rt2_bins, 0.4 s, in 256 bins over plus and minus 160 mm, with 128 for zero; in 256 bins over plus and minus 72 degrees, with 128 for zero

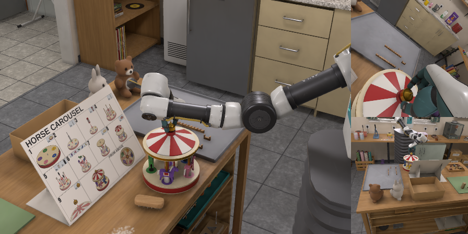R 568 -253 1014, 0 1 -100, -39 -92 -1, 18, tips 14 24 124, 15 70 125, 6 45 63, -10 43 56, -22 42 51. Base. Camera 305 999 1860, 16 -83 -54, -98 -19 0

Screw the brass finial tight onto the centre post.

0 127 128 128 128 128 200 193 128 127 128 128 128 128 128 128 135 128 126 133 128 126 133 128 128 128
